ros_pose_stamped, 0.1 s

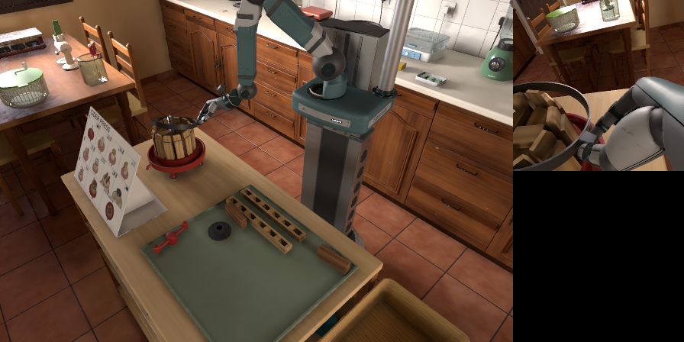R 327 -407 979, 77 -20 -61, -37 -91 -18, 2, tips 17 35 124, 16 60 125, 7 45 62. Base. Camera 1126 567 1715, -59 -50 -63, -64 77 -2
pose: {position: {x: 0.3270, y: -0.4067, z: 0.9786}, orientation: {x: 0.871, y: -0.211, z: 0.443, w: 0.006}}
gripper: {position: 0.0023}
thumb: {thumb_x: 0.0172, thumb_y: 0.0352, thumb_z: 0.1237}
index: {index_x: 0.0156, index_y: 0.0597, index_z: 0.1248}
middle: {middle_x: 0.0065, middle_y: 0.0452, middle_z: 0.0624}
base: {forward: 0.0000, left: 0.0000, turn_left: 0.000}

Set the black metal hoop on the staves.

pose: {position: {x: 0.3257, y: -0.4085, z: 0.9829}, orientation: {x: 0.887, y: -0.185, z: 0.423, w: 0.015}}
gripper: {position: 0.0000}
thumb: {thumb_x: 0.0173, thumb_y: 0.0613, thumb_z: 0.1126}
index: {index_x: 0.0208, index_y: 0.0332, index_z: 0.1121}
middle: {middle_x: 0.0065, middle_y: 0.0452, middle_z: 0.0623}
